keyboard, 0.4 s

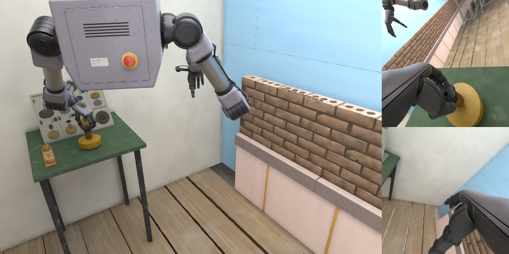R -7 448 1336, 1 100 4, -2 -4 100, 96, tips 15 -12 123, 26 105 124, 5 106 125, -16 106 122, -40 102 103. L -598 635 1345, 0 100 1, -97 0 23, 41, tips 17 -19 124, 23 -74 125, 5 -75 125, -12 -43 55, -28 -40 51. Base. Camera 1607, -2 44 90, 100 4 0

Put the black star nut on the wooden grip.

L> a2 r4 w1 e25 x12 thumb -3 43 17 index 2 -23 6 middle 0 -21 7
